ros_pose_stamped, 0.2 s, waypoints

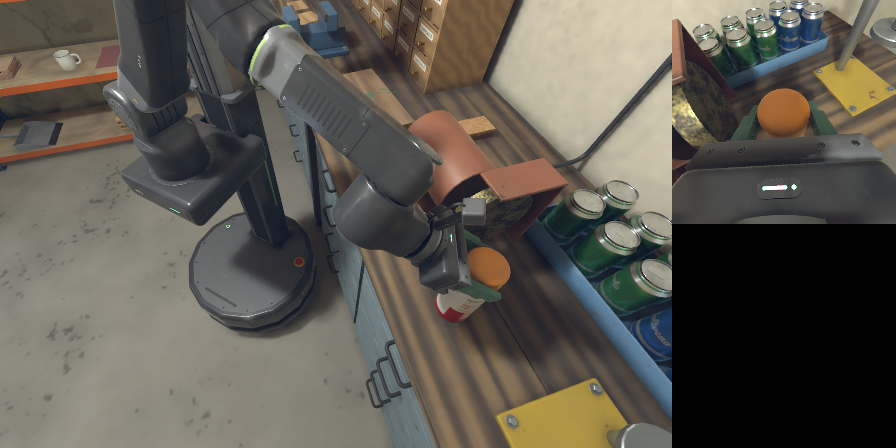R 101 750 154, -30 77 -56, 93 36 0, 65. Camera 388 650 580, -50 -28 -82, -48 88 -1
pose: {position: {x: 0.1014, y: 0.7501, z: 0.1541}, orientation: {x: -0.497, y: -0.729, z: -0.266, w: 0.389}}
gripper: {position: 0.0647}

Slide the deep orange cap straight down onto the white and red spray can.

pose: {position: {x: 0.1013, y: 0.7496, z: 0.1538}, orientation: {x: -0.498, y: -0.726, z: -0.267, w: 0.392}}
gripper: {position: 0.0837}
